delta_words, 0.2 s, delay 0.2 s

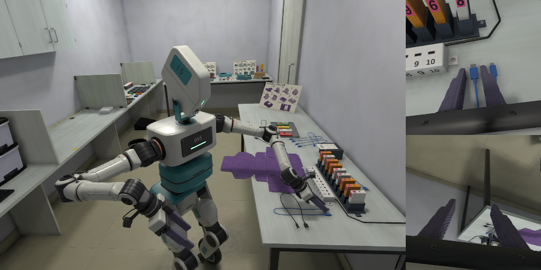R -86 638 601, 57 82 10, -18 0 98, 70. L 555 840 942, 71 70 -6, -9 0 -100, 29. Base. Camera 860, -2 40 91, 100 6 0

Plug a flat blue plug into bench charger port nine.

L down 9 B500500500
